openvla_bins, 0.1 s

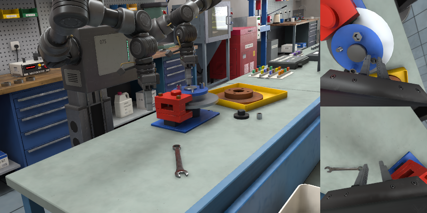R -42 -3 1134, 7 96 29, -22 -27 94, 32. L 126 -112 1418, 7 96 28, -10 -28 96, 18. Base. Camera 459, -7 -96 -29

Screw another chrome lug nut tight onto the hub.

128 128 128 128 128 128 74 128 128 128 131 164 139 24 128 128 128
